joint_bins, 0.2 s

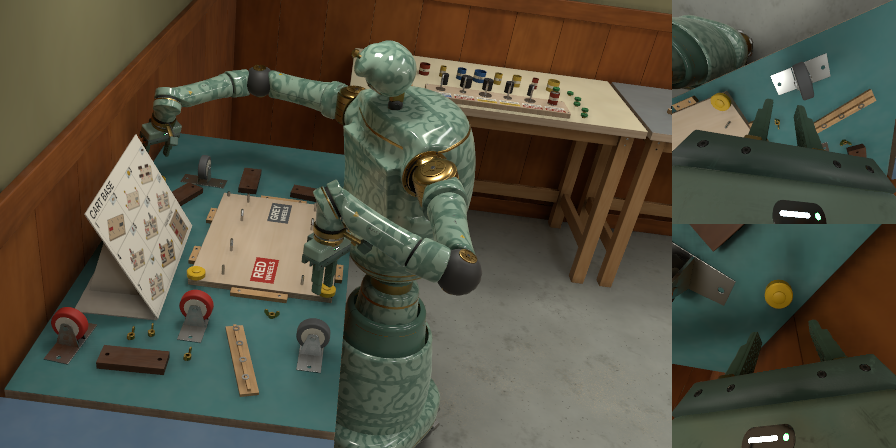R joints 100 54 -98 69 -136 97 -125, 595 -498 89, 12 -31 -94, 92 38 -1, 67. L joints 75 73 -53 125 140 -132 38, 390 337 158, 0 0 -100, 87 49 -1, 31. Torso joints 287. Base. Camera 962 1501 1073, -39 -77 -50, -92 38 12

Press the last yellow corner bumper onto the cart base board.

128 128 128 128 128 128 128 155 128 128 128 128 128 128 128 71 128 128 128 128
